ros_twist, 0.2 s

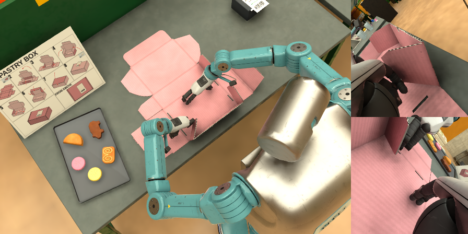R 552 -22 14, 15 0 -99, 11 99 2, 96, tips 15 -14 122, 21 106 124, 4 109 125. L 466 134 16, 6 -7 -100, 7 100 -7, 26, tips 16 -19 106, 16 -75 107, 6 -44 74. Base. Camera -55 454 1527, 35 -20 -91, -61 -79 -6

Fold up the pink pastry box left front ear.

right_twist: {linear: {x: 0.000, y: 0.000, z: 0.000}, angular: {x: 0.00, y: 0.00, z: 0.00}}
right_gripper: {position: 0.091}
right_thumb: {thumb_x: 0.000, thumb_y: 0.000, thumb_z: 0.000}
right_index: {index_x: 0.000, index_y: 0.000, index_z: 0.000}
right_middle: {middle_x: 0.006, middle_y: -0.009, middle_z: 0.000}
left_twist: {linear: {x: -0.066, y: -0.100, z: 0.000}, angular: {x: 0.04, y: -0.03, z: -0.29}}
left_gripper: {position: 0.026}
left_thumb: {thumb_x: 0.000, thumb_y: 0.000, thumb_z: 0.000}
left_index: {index_x: 0.000, index_y: 0.000, index_z: 0.000}
left_middle: {middle_x: 0.000, middle_y: 0.000, middle_z: 0.000}
cmd_vel: {linear: {x: 0.000, y: 0.000}, angular: {z: 0.00}}
